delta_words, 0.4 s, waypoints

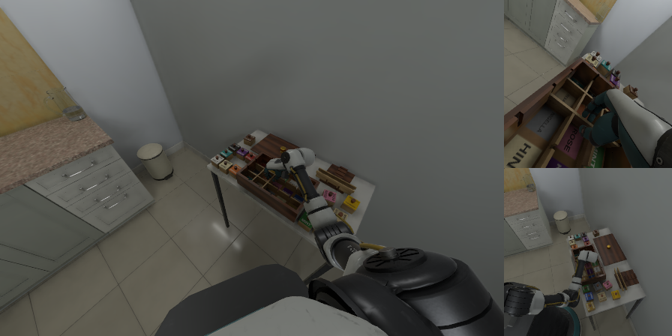R 96 650 526, -4 100 1, -81 -4 58, 14, tips 15 33 124, 22 63 125, 5 61 125, -9 40 62, -20 36 58. Base. Camera 699, 0 74 68, 100 0 0

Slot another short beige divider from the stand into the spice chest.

R right 1 up 10 tipaway 0 close 1t500499500i501498500m500500500r500500503l500501500 B500500500
